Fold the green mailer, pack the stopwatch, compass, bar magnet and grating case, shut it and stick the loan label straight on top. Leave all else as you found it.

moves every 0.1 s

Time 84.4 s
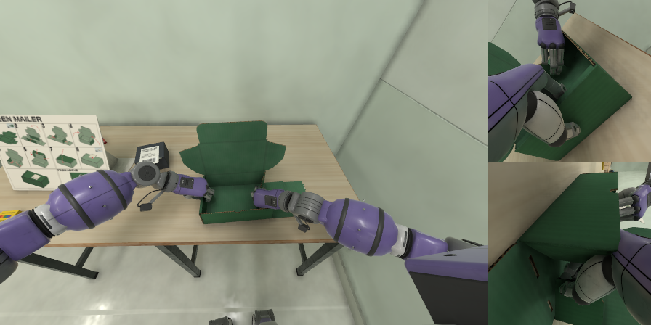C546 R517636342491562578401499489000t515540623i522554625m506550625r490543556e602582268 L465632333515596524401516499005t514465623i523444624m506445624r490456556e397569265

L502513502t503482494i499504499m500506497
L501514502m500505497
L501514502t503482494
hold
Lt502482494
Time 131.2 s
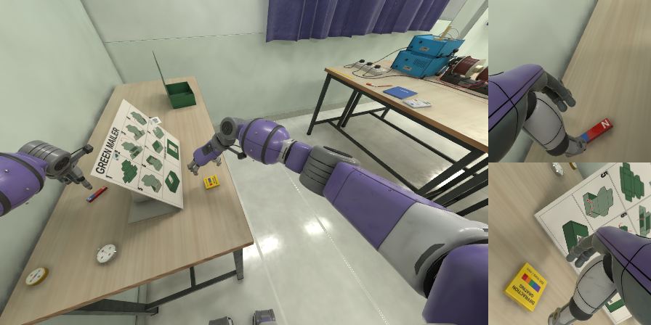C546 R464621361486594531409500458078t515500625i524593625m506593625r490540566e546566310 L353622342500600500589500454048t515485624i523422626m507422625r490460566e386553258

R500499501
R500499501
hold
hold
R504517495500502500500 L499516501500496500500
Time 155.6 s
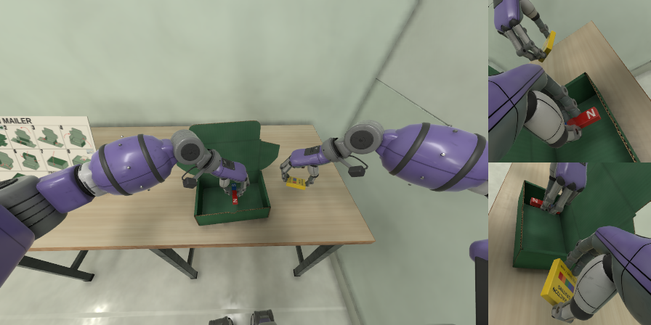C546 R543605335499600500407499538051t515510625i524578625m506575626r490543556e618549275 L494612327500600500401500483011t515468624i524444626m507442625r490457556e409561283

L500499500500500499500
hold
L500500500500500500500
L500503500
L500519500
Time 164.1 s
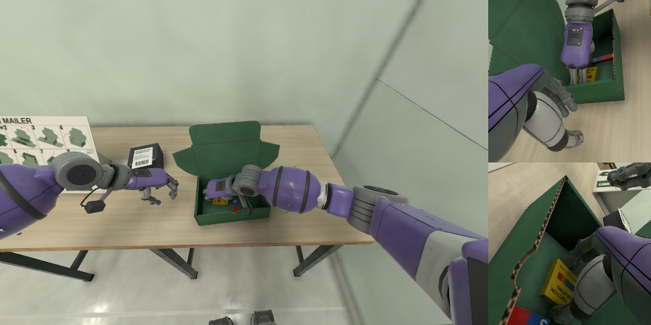C546 R478638338496594534400495504056t515507624i524580625m506578625r490543556e572581296 L439612320500600500421500439028t515475624i523432625m507432625r490460566e380549246

Rt500492500i500510500m500514501r500498504
Rt500495500m500515500r500499505
Rt500496500i499506500m500508500r500499505
Rm500501500r500499506
Rm500498500
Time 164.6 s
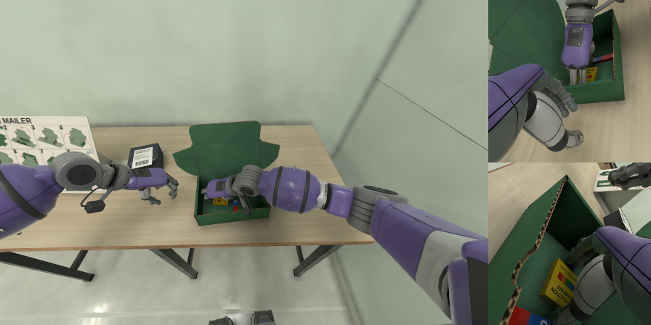C546 R478638338497594534400495504073t515502624i524590626m506591625r490541562e572581296 L439612320500600500421500439028t515475624i523432625m507432625r490460566e381549246

Rr500499504
Rt501500500
R500499500t501501500
R500491500500500499500t500501500
R500480499500500497500t500501500
R500471498500500496500t500502500
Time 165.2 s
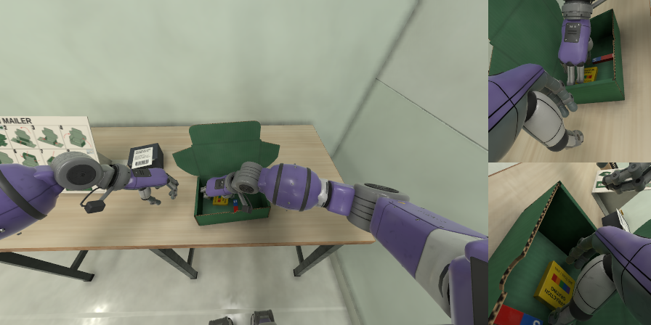C546 R478633337498594534400497504072t515502624i523590626m506590625r490540566e572580297 L439612320500600500421500439028t515475624i523432625m507432625r490460566e380549246

R501464497500500497500
R503460496
R503457497
R502470498
R501486499
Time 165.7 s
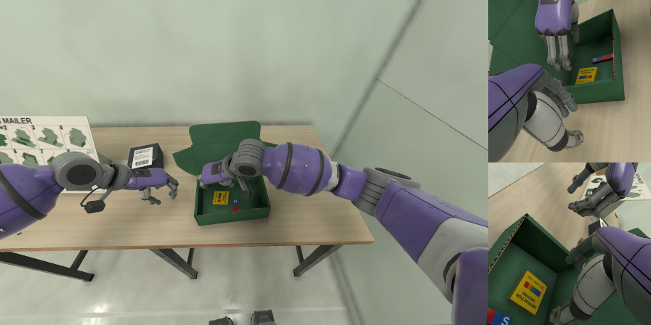C546 R479614336501594535400499504071t515504624i523590626m506590625r490540566e574573302 L439612321500600500421500439028t515475624i523432625m507432625r490460566e380549246

hold
hold
R502500500499501500500t500499500i500501500m500501500 Li500499500m500499500
R512496498493503500500 L503498500t500506500i500494500m500493500
R522492495487504501500 L506495500500501500500t500512500i500488500m500488500
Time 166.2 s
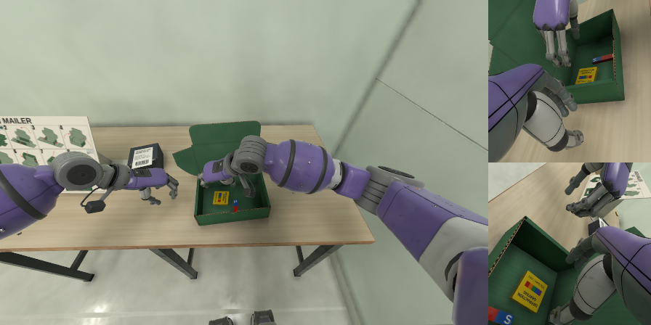C546 R482612335502595530400500506072t515503624i523590626m506590625r490540566e576572302 L439611320500600500421500439031t515476624i524430625m507430625r490460566e381549246

R527490495485505502500 L507494500t500516500i500484500m500484500
R528490495485505502500 L507494500499501500500t500513500
R528490495485505501500 L507494500
R526491495486505501500 L507495500500501499500t500503500
R516495497491503501500 L504497500
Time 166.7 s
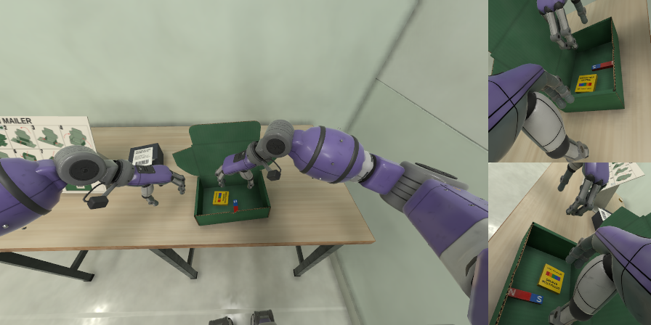C546 R495607332500600506401500514072t515503624i523590626m506591625r490540566e587567299 L443608320500600500420500440063t515492624i524414625m507414625r490460566e381549248

R506498499
hold
hold
hold
hold
hold
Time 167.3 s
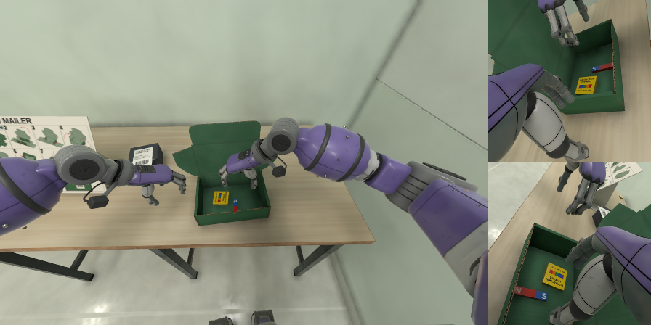C546 R497607331500600500401500516072t515503624i523590626m506591625r490540566e588566299 L444608321500600500420500441064t515493624i524414625m507414625r490460566e381549248

B500502500
B500503500
B500505500
B500506500
B500507499
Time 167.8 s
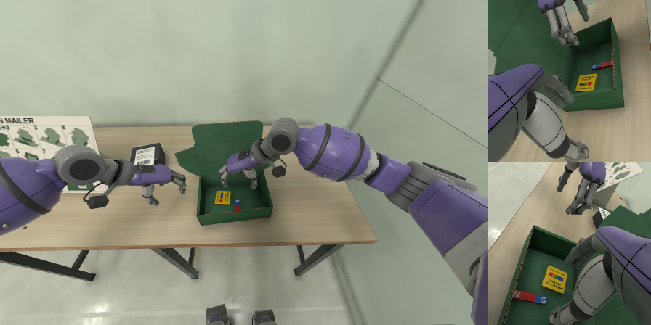C546 R497607331500600500401500516072t515503624i523590626m506591625r490540566e588566299 L443608321500600500420500440064t515493624i524414625m507414625r490460566e381549248

B500508499
B500509500
B500510500
B500512499
B500513499
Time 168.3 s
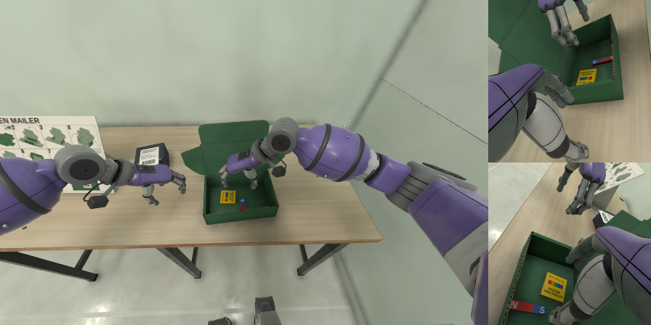C546 R497607331500600500401500516072t515503624i523590626m506591625r490540566e589566299 L443608321500600500420500440064t515493624i524414625m507414625r490460566e382549248

B500514499
B500515499
B499516499
B499518499
B500519499
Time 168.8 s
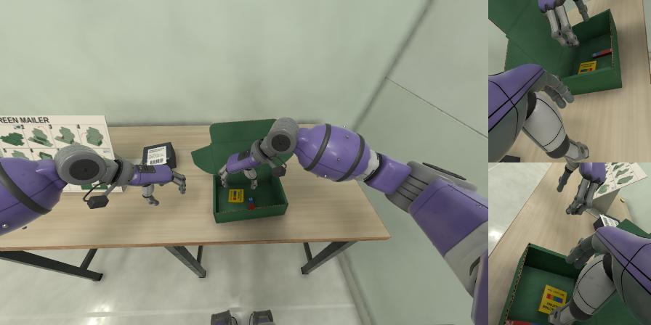C546 R497607331500600500401500516072t515503624i523590626m506591625r490540566e589566299 L443608321500600500420500440064t515493624i524414625m507414625r490460566e382549248

B500520499
B500521499
B500522499
B500523499
B500524499
